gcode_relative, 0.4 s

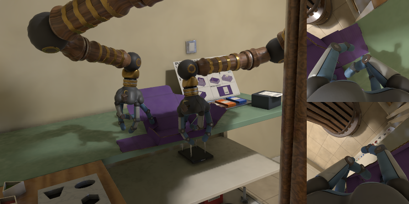R 452 37 877, -21 1 -98, 98 -6 -21, 87, tips 0 35 122, 27 0 179, 0 141 160, -27 0 179. L 642 269 922, -6 20 -98, -26 94 21, 88, tips 0 -35 122, 28 0 179, -5 -142 159, -28 0 179. Base. Camera -370 563 1299, 89 -38 -25, -41 -91 -9

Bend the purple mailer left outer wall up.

T1 G91 G1 X0.0 Y0.0 Z0.0 A0.0 B0.0 C0.0 S81.8
T1 M100 (middle) -1.0 -2.7 1.2
T2 G91 G1 X10.0 Y15.1 Z1.5 A-1.3 B-0.2 C-3.9 S80.0
T2 M100 (middle) 12.6 4.4 1.6
